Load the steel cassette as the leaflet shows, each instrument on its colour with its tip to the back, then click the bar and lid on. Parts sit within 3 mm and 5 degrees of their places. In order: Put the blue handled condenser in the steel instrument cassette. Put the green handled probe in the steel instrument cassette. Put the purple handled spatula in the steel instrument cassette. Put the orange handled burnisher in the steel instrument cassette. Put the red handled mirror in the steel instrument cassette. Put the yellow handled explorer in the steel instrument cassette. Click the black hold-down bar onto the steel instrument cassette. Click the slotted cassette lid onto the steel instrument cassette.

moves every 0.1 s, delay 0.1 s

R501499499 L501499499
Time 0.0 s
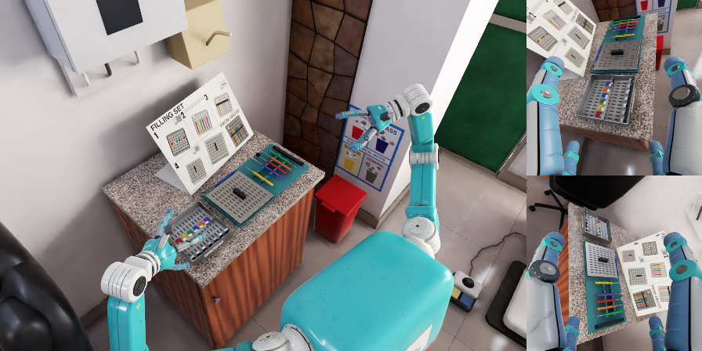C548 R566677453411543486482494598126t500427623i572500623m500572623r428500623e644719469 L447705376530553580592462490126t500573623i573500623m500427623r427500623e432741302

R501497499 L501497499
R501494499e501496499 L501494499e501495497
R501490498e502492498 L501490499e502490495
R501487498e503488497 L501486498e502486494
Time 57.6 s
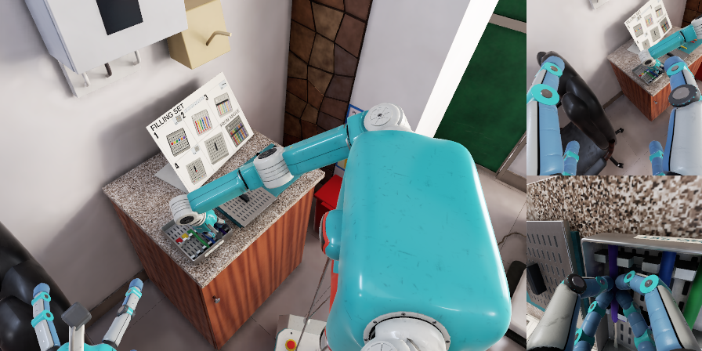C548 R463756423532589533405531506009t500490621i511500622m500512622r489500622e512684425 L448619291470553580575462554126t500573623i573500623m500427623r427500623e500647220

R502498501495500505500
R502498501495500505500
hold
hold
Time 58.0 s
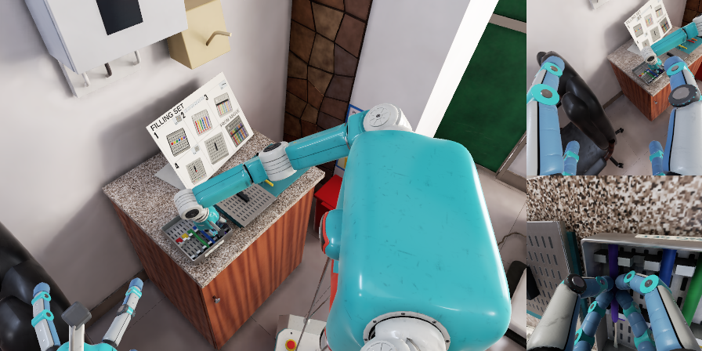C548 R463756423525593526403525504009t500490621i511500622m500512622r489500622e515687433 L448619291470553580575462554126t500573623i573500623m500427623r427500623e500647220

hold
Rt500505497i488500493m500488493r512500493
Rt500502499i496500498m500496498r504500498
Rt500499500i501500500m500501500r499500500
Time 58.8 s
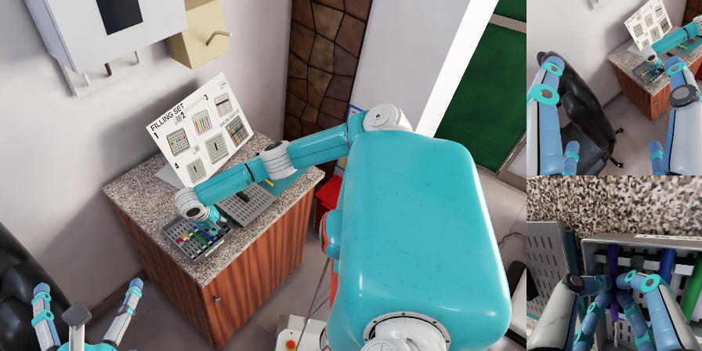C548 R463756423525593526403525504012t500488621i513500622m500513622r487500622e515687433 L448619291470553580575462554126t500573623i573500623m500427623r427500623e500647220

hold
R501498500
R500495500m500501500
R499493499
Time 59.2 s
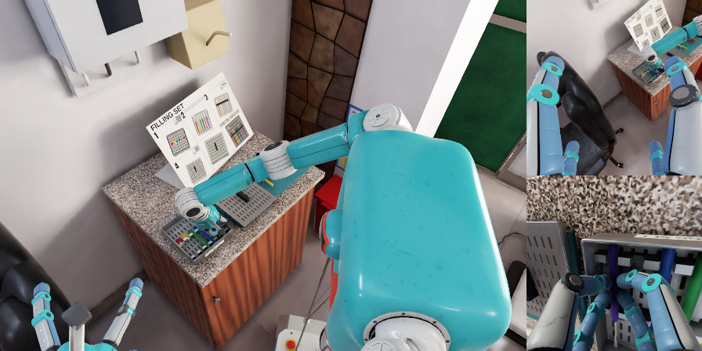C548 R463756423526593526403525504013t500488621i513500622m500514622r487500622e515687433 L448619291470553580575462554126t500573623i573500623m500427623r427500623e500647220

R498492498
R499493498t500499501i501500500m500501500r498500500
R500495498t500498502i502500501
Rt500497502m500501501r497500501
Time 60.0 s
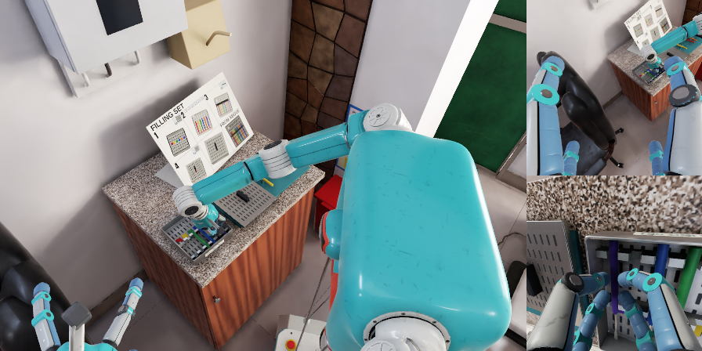C548 R462753422526593526403525504018t500485623i515500623m500516623r484500623e514686433 L448619291470553580575462554126t500573623i573500623m500427623r427500623e500647220

R499487498
R503479503500500501500
R508475510500500503500e507498529
R515478519500500507500
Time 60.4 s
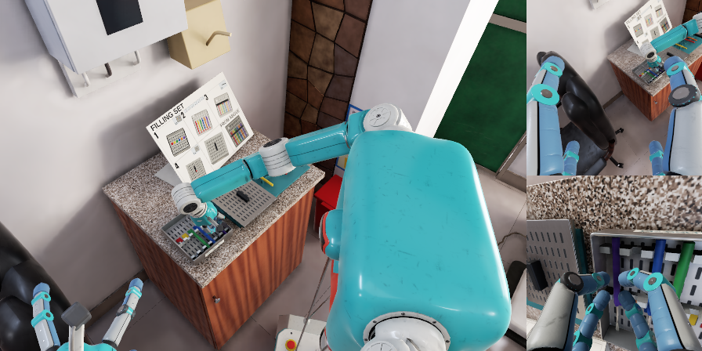C548 R462747423524593526403524504018t500484623i516500623m500516623r484500623e516685440 L448619290470553580575462554126t500573623i573500623m500427623r427500623e500647220

R521483525500500512500
R525487529500500516500
R529489532500499520500
R533491536501498523500
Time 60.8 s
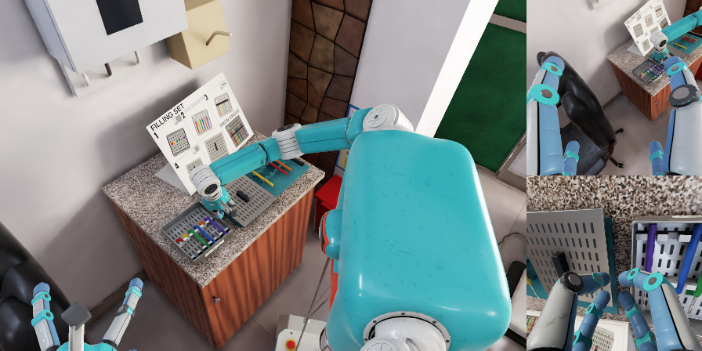C548 R471740434505596527400504504018t500484623i516500623m500516623r484500623e532688462 L448619291470553580575462554126t500573623i573500623m500427623r427500623e500647220

R537492541504498526500
R540494544507497527500
R541495545507497521500
R540496546505497512500
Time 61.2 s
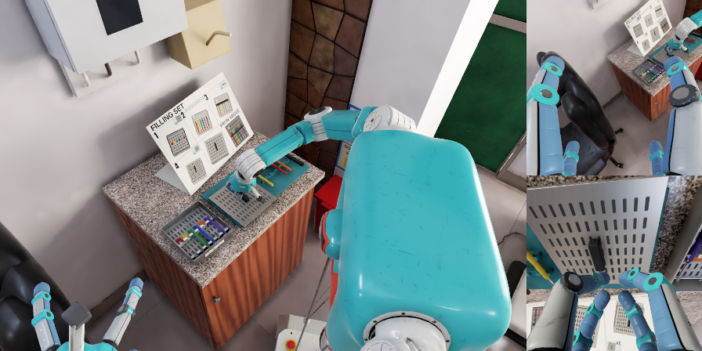C548 R486738453469589533406467499018t500484623i516500623m500516623r484500623e563686482 L448619291470553580575462554126t500573623i573500623m500427623r427500623e499647220

R539497548500497500500
R538499549494497488500
R538501549488497483500
R538503549483498482500
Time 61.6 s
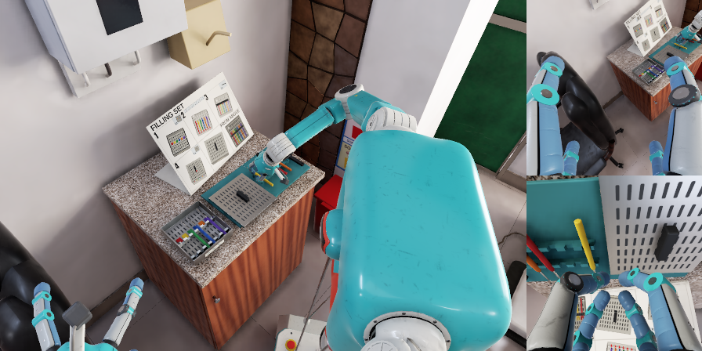C548 R503737473472591529404472496018t500484623i516500623m500516623r484500623e581668493 L448619291470553580575462554126t500573623i573500623m500427623r427500623e500647220

R538504548481498484500
R535505547481499486500
R528508538485500490500
R520511525491500495500
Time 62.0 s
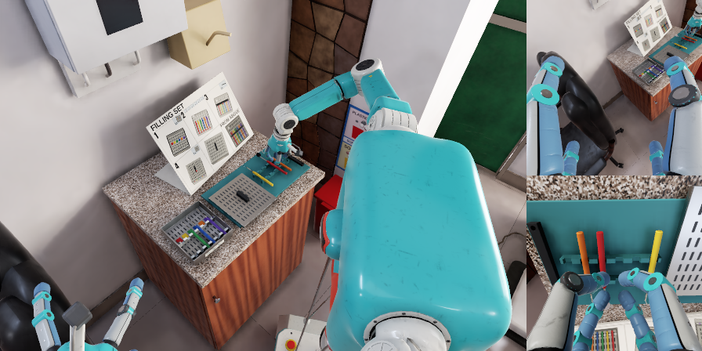C548 R519740493493600503400493498018t500484623i516500623m500516623r484500623e588655495 L448619291470553580575462554126t500573623i573500623m500427623r427500623e500647220

R512509513
R505503505
hold
hold
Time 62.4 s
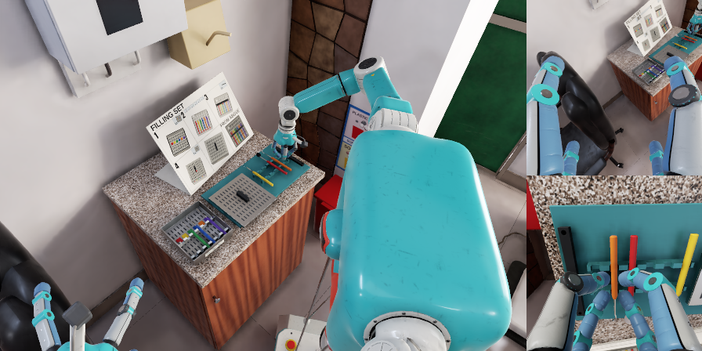C548 R523743498495600497400495498018t500484623i516500623m500516623r484500623e589655495 L448619291470553580575462554126t500573623i573500623m500427623r427500623e500647220

R500508499
R500517499
R500519499
R500517499
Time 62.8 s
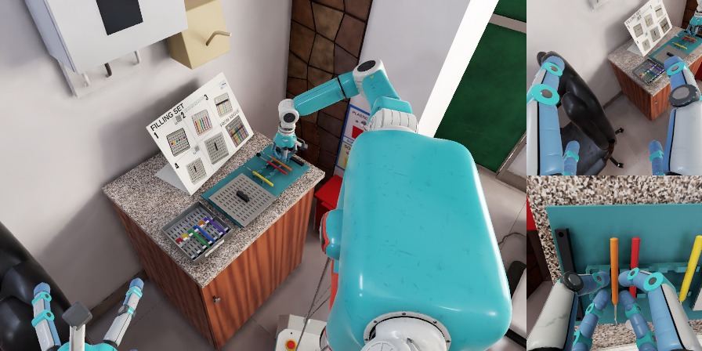C548 R523748497495600497400495498018t500484623i516500623m500516623r484500623e588660494 L448619291470553580575462554126t500573623i573500623m500427623r427500623e500647220

R500515499
R500511499500500500500
R500506499
hold
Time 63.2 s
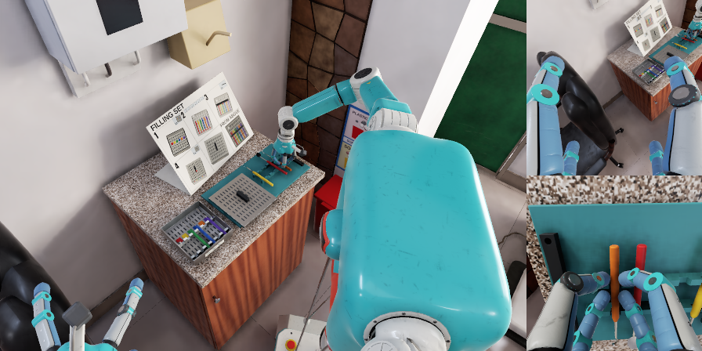C548 R522754497496600497400496498018t500484623i516500623m500516623r484500623e587664493 L448619291470553580575462554126t500573623i573500623m500427623r427500623e500647220

R500499500
hold
Rt500504500i496500500m500495500r505500500
R500498500t500505500
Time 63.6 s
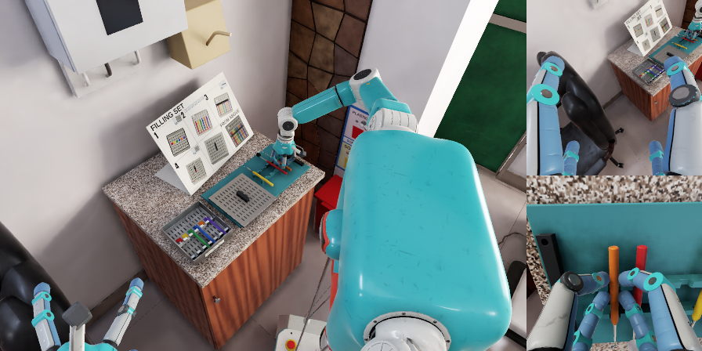C548 R522755497496600497400495498018t500484623i516500623m500516623r484500623e587664493 L448619291470553580575462554126t500573623i573500623m500427623r427500623e500647220

R500498501t500505500i495500500m500494500r506500500
Rt500503498i496500498m500494497r506500497
Rt500509494i486500492m500485491r515500491
R500499500t500515490i479500486m500478485r522500485
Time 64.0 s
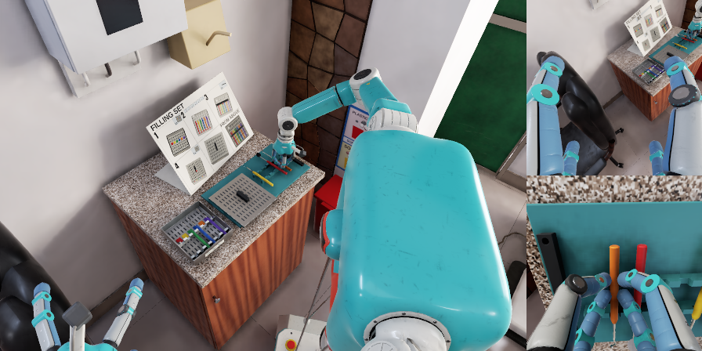C548 R522754497496600497400495498013t500487624i513500623m500513624r487500624e587664493 L448619291470553580575462554126t500573623i573500623m500427623r427500623e500647220

Rt500514492i481500488m500480487r520500487
Rt500510495
Rt500511494i481500488m500480487r520500487
Rt500512493i480500487m500479486r521500486
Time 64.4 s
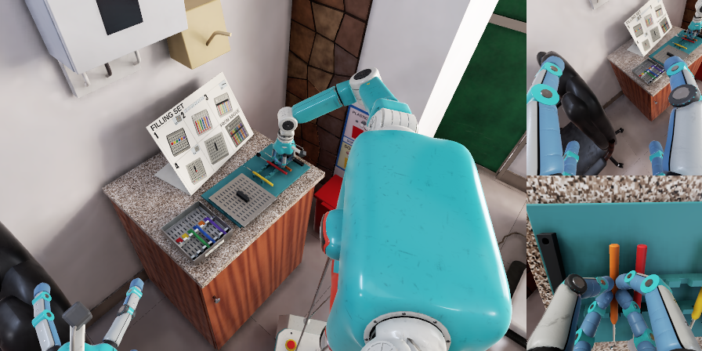C548 R522754497496600497400496498007t500490621i512500622m500511622r489500622e587664493 L448619291470553580575462554126t500573623i573500623m500427623r427500623e500647220

Rt500513492i479500486m500478485r522500485
R500498500
R500493501
R499487499
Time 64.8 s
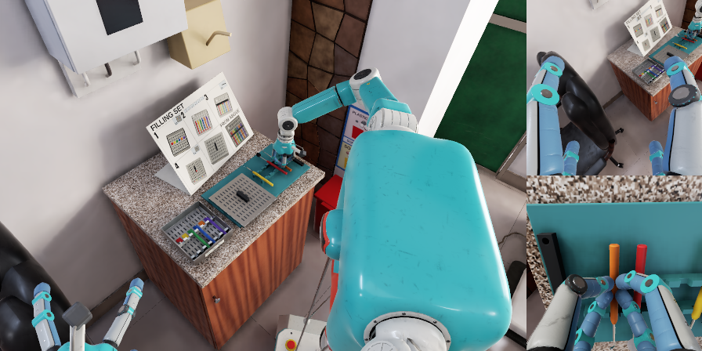C548 R522754497496600497400496498007t500490621i512500622m500511622r489500622e587663494 L448619291470553580575462554126t500573623i573500623m500427623r427500623e500647220

R494478492501500501500
R488473483502500502500e498484503
R479475469508500508500
R471481458513500514500
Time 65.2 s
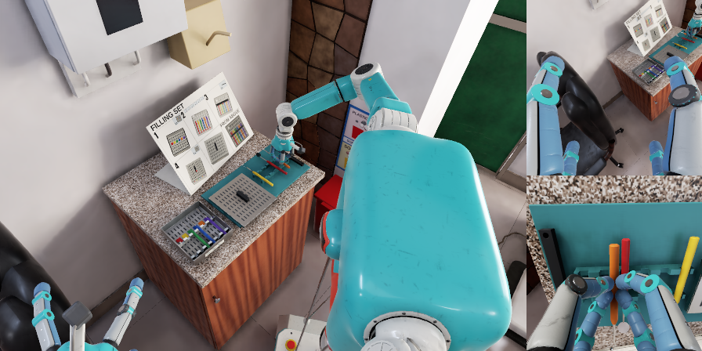C548 R518745493493600501400493498007t500490621i512500622m500511622r489500622e586658495 L448619291470553580575462554126t500573623i573500623m500427623r427500623e500647220

R466487451514500519500
R464492450512500523500
R464495450509499526500
R465497451506498525500
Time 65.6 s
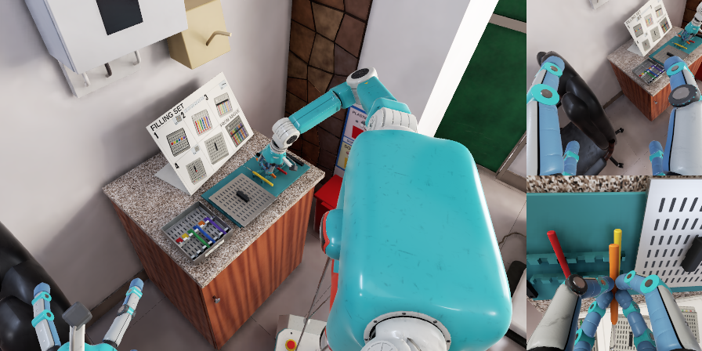C548 R503740472464591519407464494007t500490621i511500622m500511622r489500622e584671492 L448619291470553580575462554126t500573623i573500623m500427623r427500623e500647220

R464498452500498517500
R463500452494498507500
R461501453489498494500
R461503453487499483500
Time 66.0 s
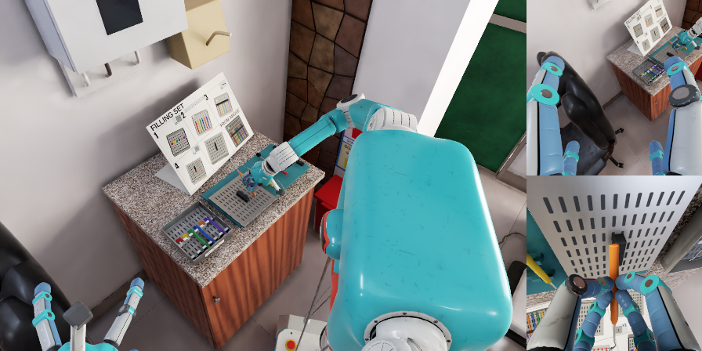C548 R486740452447583515415447494007t500490621i511500622m500511622r489500622e571687483 L448619291470553580575462554126t500573623i573500623m500427623r427500623e500647220

R460503453488499477500
R461505453491499475500
R463507454494500476500
R467509457496500479500
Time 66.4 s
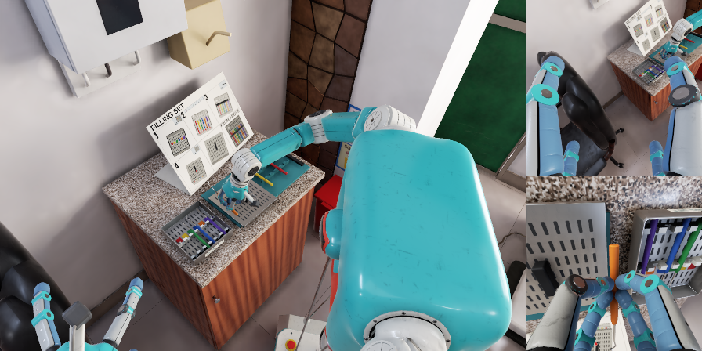C548 R470743431478597500403478499007t500491621i511500622m500511622r489500622e540690467 L448619291470553579575462554126t500573623i573500623m500427623r427500623e500647220

R475510468498500486500
R485511480499500493500
R494507492500500498500
R499502498
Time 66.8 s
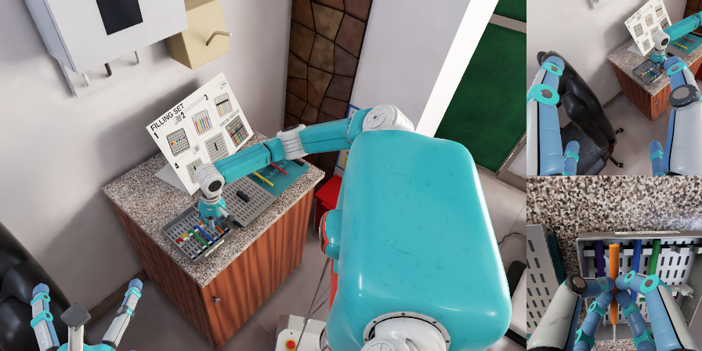C548 R461748419496600497400496499007t500491621i511500622m500511622r489500622e527690454 L448619291470553579575462554126t500573623i573500623m500427623r427500623e500647220

hold
hold
R500504502499500501500
R499510503497500501500
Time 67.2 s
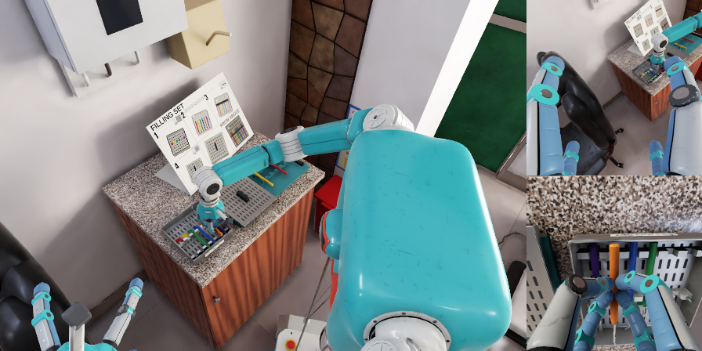C548 R460749419496600497400496499007t500490621i511500622m500511622r489500622e527690454 L448619291470553580575462554126t500573623i573500623m500427623r427500623e500647220

R499511502497500501500
R500509500497499501500
R500508500498499501500
R500507500
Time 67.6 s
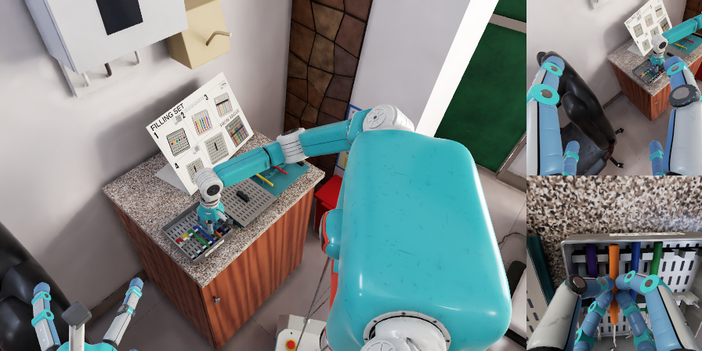C548 R460754419495600493400494499007t500490621i511500622m500511622r489500622e528692453 L448619291470553580575462554126t500573623i573500623m500427623r427500623e500647220

R500504500499500501500
hold
R501498500500500500500
R501498500
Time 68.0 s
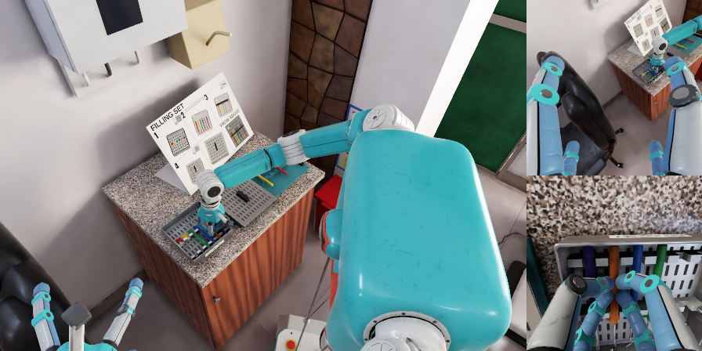C548 R460755419494599492400494499007t500490621i511500622m500511622r489500622e529692453 L448619291470553580575462554126t500573623i573500623m500427623r427500623e500647220

Rt500512493m500479486r521500486
Rt500508495i485500490m500484490r515500490
Rt500500499i496500497m500496497r504500497
Rt500494502i504500501m500505501r495500501
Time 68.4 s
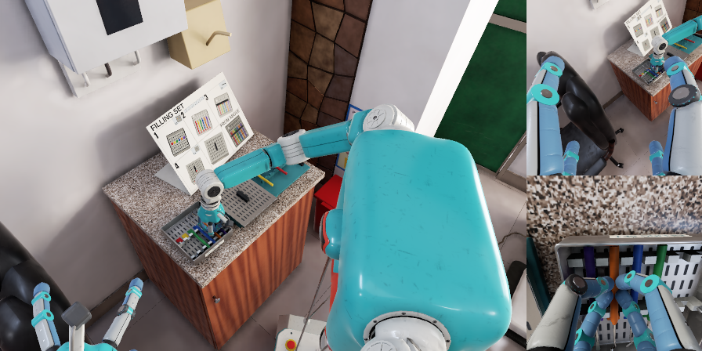C548 R460755419494599492400494499007t500490621i511500622m500511622r489500622e529692453 L448619291470553580575462554126t500573623i573500623m500427623r427500623e500647220

Rt500493502i505500501m500506501r494500501
Rt500493502i506500501m500506501r494500501
Rt500497501i504500501r496500501
Ri501500500m500501500r499500500
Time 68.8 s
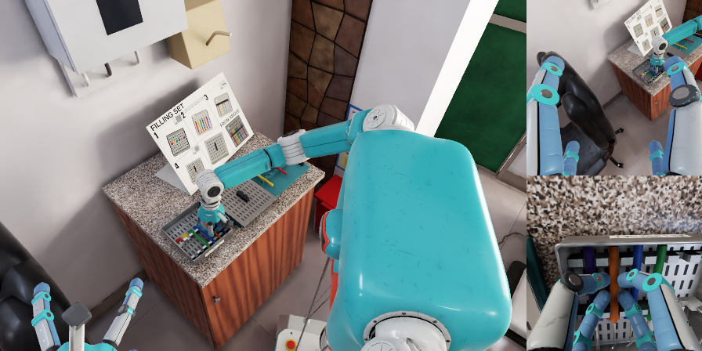C548 R460755419494599492400494499020t500483623i516500623m500516623r484500623e529692453 L448619291470553580575462554126t500573623i573500623m500427623r427500623e500647220

R501498500t500501500
R501493500
R502486502
R507478509500500501500
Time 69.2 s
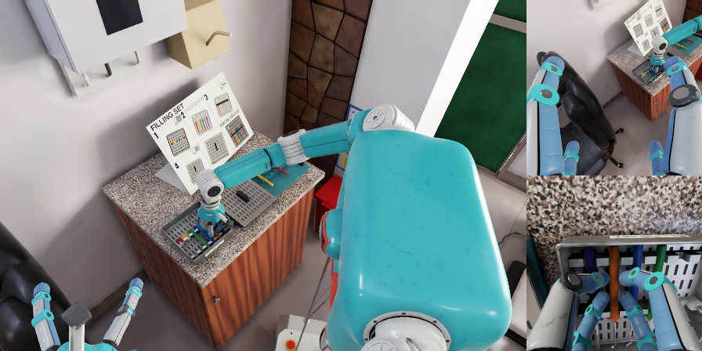C548 R460754419494599492400494499020t500484623i517500623m500517623r483500623e529692454 L448619291470553580575462554126t500573623i573500623m500427623r427500623e500647220

R515473518500500504500
R525475530500500512500
R534479540501500521500e560497554
R539484545503500526500e575494553
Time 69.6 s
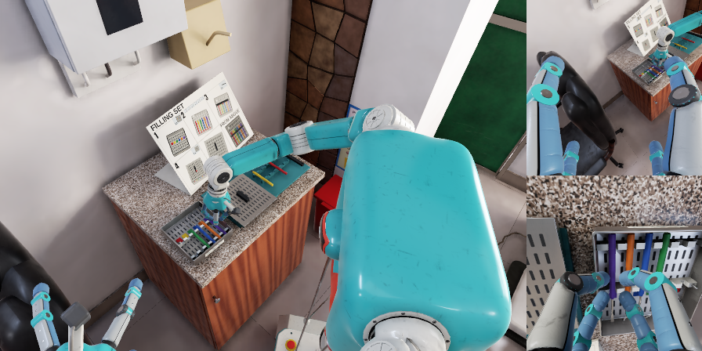C548 R467744429481598493402481499020t500484623i517500623m500517623r483500623e545690471 L448619291470553580575462554126t500573623i573500623m500427623r427500623e500647220

R541488546505499528500e582491542
R540491545507499527500
R540493545509499524500
R539495545508499514500
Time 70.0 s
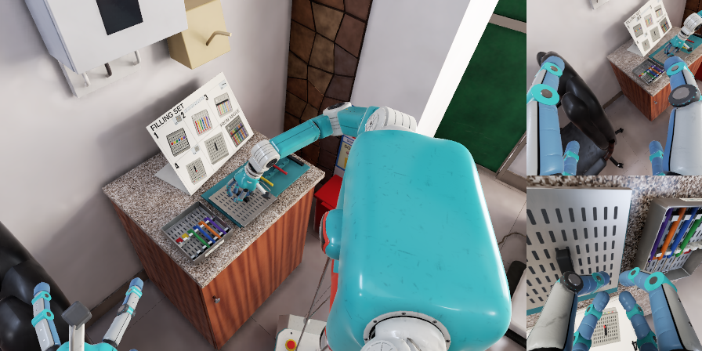C548 R483739449445583501417445494020t500484623i517500623m500517623r483500623e580685485 L448619291470553580575462554126t500573623i573500623m500427623r427500623e500647220

R538497546505500503500
R536498547499500491500
R536500547494499483500
R533500545490500482500
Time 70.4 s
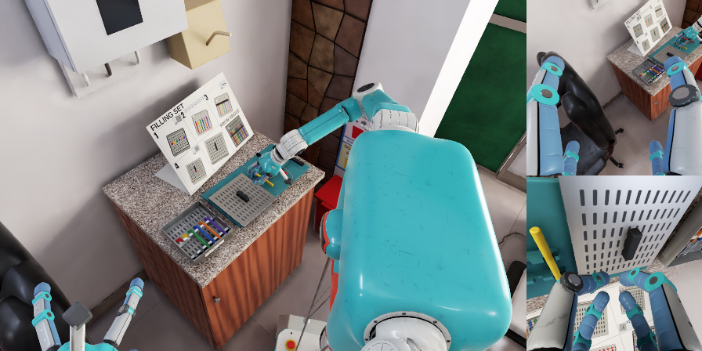C548 R500738469446584503416446491020t500484623i517500623m500517623r483500623e592664493 L448619291470553580575462554126t500573623i573500623m500427623r427500623e500647220

R530500541488500483500
R529502540487500485500e501475503
R530505541485500486500e505494500
R528508535486500489500e505506499
